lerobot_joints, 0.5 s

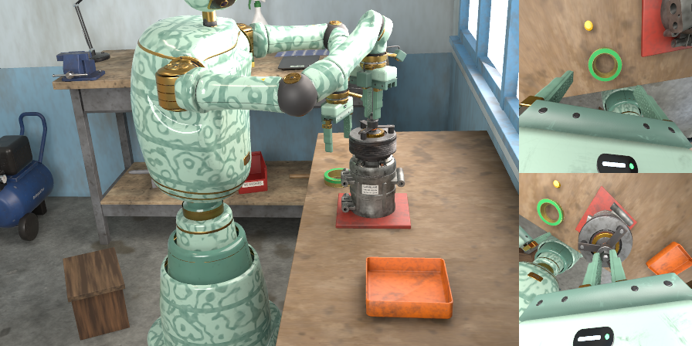R joints 98 18 -71 84 142 -141 -119, 521 -82 280, -1 -1 -100, 85 -52 0, 16. L joints 96 33 -97 119 114 -100 99, 404 103 131, 1 0 -100, -31 -95 0, 110. Torso joints 294. Base. Camera 680 -1615 797, -27 88 -40, 96 26 -7
{"right_j1.pos": 98.3, "right_j2.pos": 18.5, "right_j3.pos": -71.0, "right_j4.pos": 84.1, "right_j5.pos": 142.1, "right_j6.pos": -140.8, "right_j7.pos": -118.7, "right_grip.pos": 15, "left_j1.pos": 96.4, "left_j2.pos": 32.9, "left_j3.pos": -97.4, "left_j4.pos": 118.5, "left_j5.pos": 114.0, "left_j6.pos": -100.2, "left_j7.pos": 99.2, "left_grip.pos": 100, "t1.pos": 293.6, "forward.pos": 0.0, "left.pos": 0.0, "turn_left.pos": 0.0}

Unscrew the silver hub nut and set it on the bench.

{"right_j1.pos": 102.5, "right_j2.pos": 19.9, "right_j3.pos": -77.3, "right_j4.pos": 84.2, "right_j5.pos": 140.4, "right_j6.pos": -131.7, "right_j7.pos": -97.7, "right_grip.pos": 29, "left_j1.pos": 96.4, "left_j2.pos": 32.9, "left_j3.pos": -97.3, "left_j4.pos": 118.6, "left_j5.pos": 114.1, "left_j6.pos": -100.2, "left_j7.pos": 99.2, "left_grip.pos": 100, "t1.pos": 293.5, "forward.pos": 0.0, "left.pos": 0.0, "turn_left.pos": 0.0}
